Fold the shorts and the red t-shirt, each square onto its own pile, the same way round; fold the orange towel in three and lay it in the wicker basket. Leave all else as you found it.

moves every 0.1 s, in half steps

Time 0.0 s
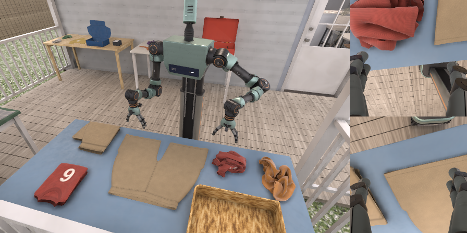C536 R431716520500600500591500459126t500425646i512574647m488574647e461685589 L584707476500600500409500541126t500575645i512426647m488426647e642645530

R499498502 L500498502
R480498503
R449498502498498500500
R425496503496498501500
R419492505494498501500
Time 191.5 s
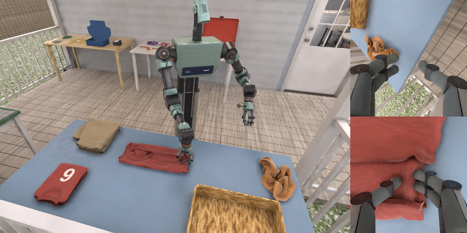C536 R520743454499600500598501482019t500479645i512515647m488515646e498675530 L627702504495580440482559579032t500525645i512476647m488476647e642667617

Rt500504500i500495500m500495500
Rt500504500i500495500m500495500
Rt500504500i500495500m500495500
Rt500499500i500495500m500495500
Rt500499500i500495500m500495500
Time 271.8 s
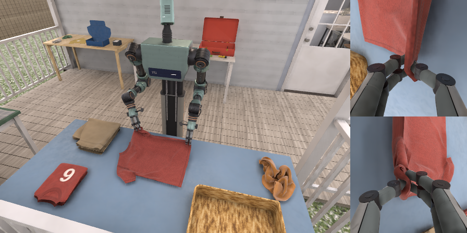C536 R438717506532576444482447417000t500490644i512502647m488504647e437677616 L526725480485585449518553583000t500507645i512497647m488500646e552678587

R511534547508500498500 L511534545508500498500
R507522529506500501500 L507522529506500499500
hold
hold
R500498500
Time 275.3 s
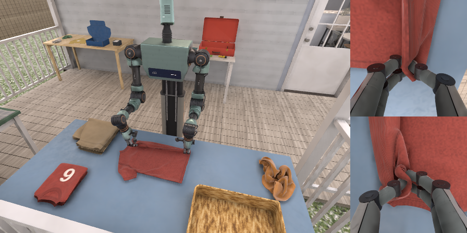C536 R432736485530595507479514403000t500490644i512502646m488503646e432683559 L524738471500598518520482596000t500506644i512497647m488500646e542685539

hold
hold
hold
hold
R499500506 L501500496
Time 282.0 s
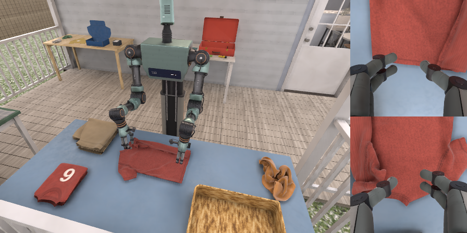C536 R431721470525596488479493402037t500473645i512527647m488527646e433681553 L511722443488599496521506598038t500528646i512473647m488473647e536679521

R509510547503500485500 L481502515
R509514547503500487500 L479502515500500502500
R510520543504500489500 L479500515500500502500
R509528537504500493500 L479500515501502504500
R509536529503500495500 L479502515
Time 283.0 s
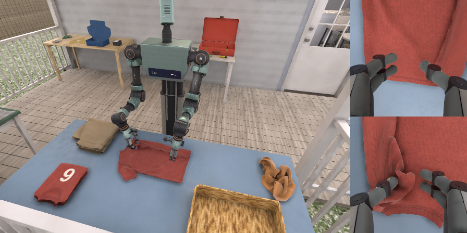C536 R434737484537593493479501402037t500473645i512527647m488527646e431685566 L501724449484599498521505598038t500528646i512473647m488473647e529680527

hold
hold
hold
hold
R500504500t500505500i500495500m500496500
R501508498
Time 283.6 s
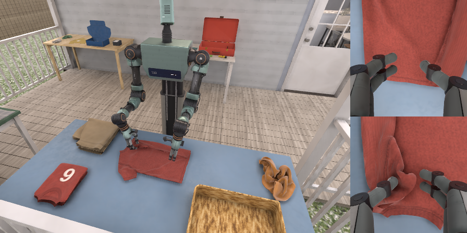C536 R434737484537593492479500402034t500475645i512525647m488525646e431685566 L501724449483599498521505598038t500528646i512473647m488473647e529680527

Rt500505500i500495500m500496500
Rt500505500i500495500m500496500
Rt500505500i500495500m500496500
Rt500505500i500495500m500496500
Rt500505500i500495500m500496500
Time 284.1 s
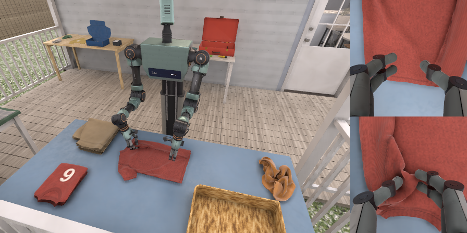C536 R435738483537593492479500402020t500482645i512518647m488520646e431685566 L501724449483599498521505598038t500528646i512473647m488473647e529680527

Rt500505500i500495500m500496500
Rt500505500i500495500m500496500
Rt500505500i500495500m500496500
Rt500505500i500495500m500496500
Rt500505500i500495500m500496500
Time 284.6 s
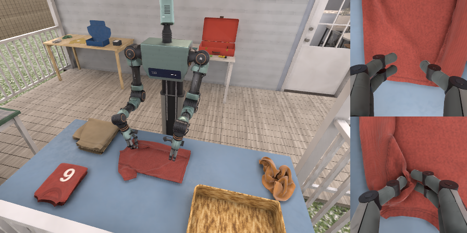C536 R435738483537593492479500402007t500489646i512511647m488514646e431685566 L501724449484599498521505598038t500528646i512473647m488473647e529680527

Rt500505500i500495500m500496500
R501496498500496498500t500505500i500495500m500495500
R505490488501488496500t500505500i500494500m500495500
R508488480503482495500t500506500i500494500m500495500
R509488475505480495500t500506499i500493499m500495500
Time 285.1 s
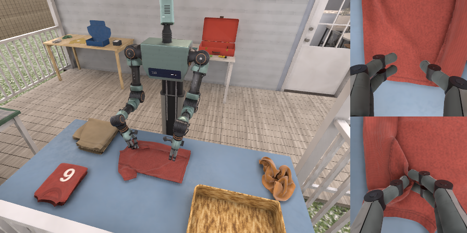C536 R436736481540592497488502401000t500493647i512507648m488509647e430684561 L501724449484599498521505598038t500528646i512473647m488473647e529680527

R509492475505480495500t500503499m500495500
R509496475503480495500i500495498m500494499
R509500475503480495500m500493499
R506502474505482495500t500505498i500495498m500495499
R505502478503486497500t500516492i500487494m500490495
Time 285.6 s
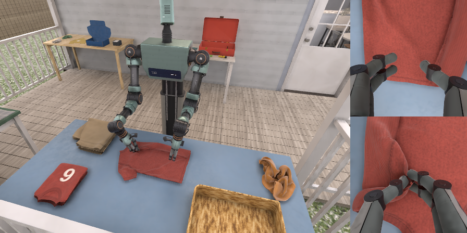C536 R438736474543590508505507400000t500492647i512506648m488506648e428680548 L501724449484599498521505598038t500528646i512473647m488473647e529680527

Rt500528483i500477488m500480489
Rt500537474i500470482m500473483
hold
Rt500535475
hold
hold
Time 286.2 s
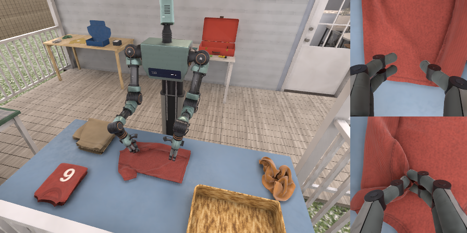C536 R438736473543590509507507400000t500494646i512505648m488505647e428679546 L501724450483599498521505598038t500528646i512473647m488473647e529680527

hold
hold
R495500512500504500500
R488502519499508502500
R485504524499512504500 L500498502
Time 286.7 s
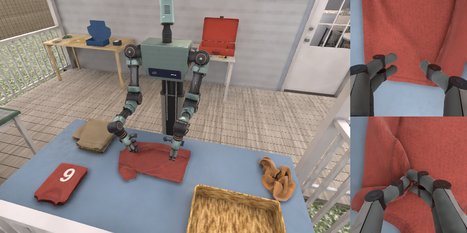C536 R437737475543590508504507400000t500494646i512505648m488505647e428680548 L501724449483599498521505598038t500528646i512473647m488473647e529680527

R485502524497512505500
R485502524497510505500
R487502524499508504500
R487504522499508506500
R487504522500508508500
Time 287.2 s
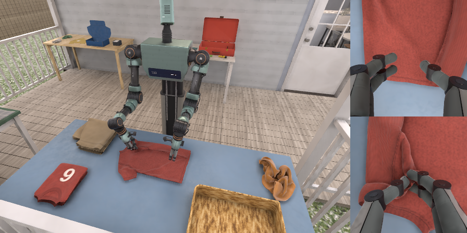C536 R433738480539592502495505400000t500494646i512505648m488505647e427683557 L501724449483599498521505598038t500528646i512473647m488473647e529680527

R487504524502508508500
R489504523501508506500
R493502516501504504500
hold
hold
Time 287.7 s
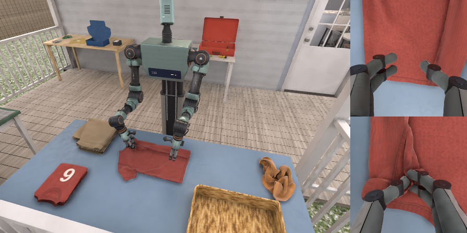C536 R430739484535594501489505401000t500494646i512505648m488505647e428684561 L501724449483599498521505598038t500528646i512473647m488473647e529680527

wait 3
Rt500534476i500471482m500475485
Rt500523485i500482489m500485491
Rt500498496i500504497m500505498
Rt500480499i500519499m500520500
Rt500477500i500522499m500523501
Rt500478501i500521500m500521501
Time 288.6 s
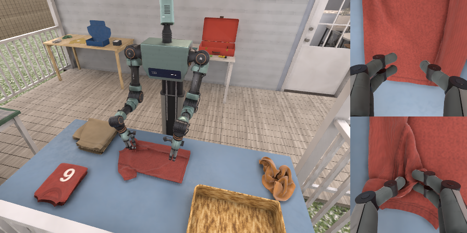C536 R430739484535594501490505401021t500481645i512518646m488519646e428684561 L501724449483599498521505598038t500528646i512473647m488473647e529680527

Rt500491500i500510500m500509500
Rt500498500i500503500m500502500
hold
Rt500506499i500495499m500495499
Rt500512497i500491498m500491498
Rt500513496i500490498m500489497
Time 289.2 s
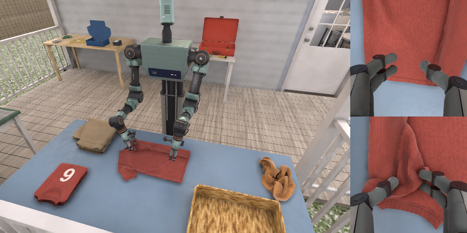C536 R430739484535594501490505401031t500476644i512524645m488524646e428684561 L501724449483599498521505598038t500528646i512473647m488473647e529680527

Rt500508498i500494499m500493499
Rt500502500i500497500m500497500
Rt500489503i500508502m500509502
Rt500488503m500509502
hold
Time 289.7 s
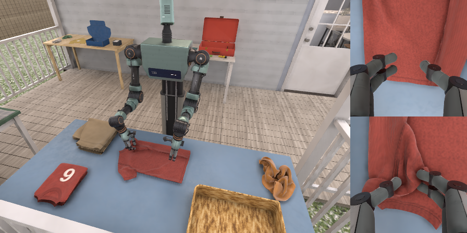C536 R430739484535594501490505401030t500477644i512523646m488523646e428684561 L501724449483599498521505598038t500528646i512473647m488473647e529680527

Rt500496501
R498490492500502502500
R493480479499504504500
R489470470499504506500
R486468466499506506500
